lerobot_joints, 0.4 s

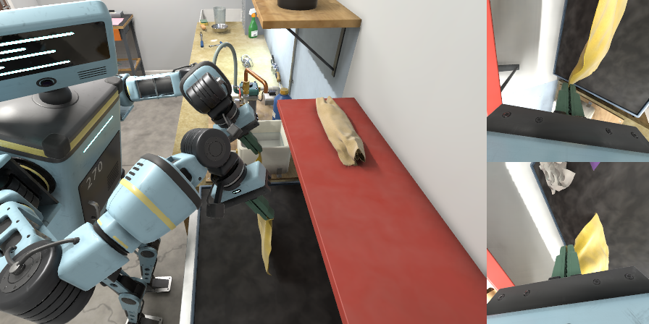R joints 121 40 -84 92 -105 84 -37, 609 -222 262, 58 -1 -82, -82 2 -58, 2. L joints 114 4 -72 78 59 -104 -15, 575 -9 266, 58 9 -81, -80 -13 -58, 2. Torso joints 485. Base. Camera 590 -599 746, -6 74 -67, 100 9 0
{"right_j1.pos": 121.2, "right_j2.pos": 39.8, "right_j3.pos": -84.2, "right_j4.pos": 92.0, "right_j5.pos": -105.5, "right_j6.pos": 84.4, "right_j7.pos": -36.8, "right_grip.pos": 2, "left_j1.pos": 114.2, "left_j2.pos": 3.8, "left_j3.pos": -71.8, "left_j4.pos": 78.0, "left_j5.pos": 58.5, "left_j6.pos": -103.5, "left_j7.pos": -15.5, "left_grip.pos": 2, "t1.pos": 484.8, "forward.pos": 0.0, "left.pos": 0.0, "turn_left.pos": 0.0}

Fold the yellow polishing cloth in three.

{"right_j1.pos": 119.6, "right_j2.pos": 40.2, "right_j3.pos": -84.7, "right_j4.pos": 92.1, "right_j5.pos": -105.2, "right_j6.pos": 83.9, "right_j7.pos": -37.5, "right_grip.pos": 0, "left_j1.pos": 112.2, "left_j2.pos": 4.5, "left_j3.pos": -72.0, "left_j4.pos": 79.2, "left_j5.pos": 58.8, "left_j6.pos": -103.3, "left_j7.pos": -15.3, "left_grip.pos": 0, "t1.pos": 484.8, "forward.pos": 0.0, "left.pos": 0.0, "turn_left.pos": 0.0}
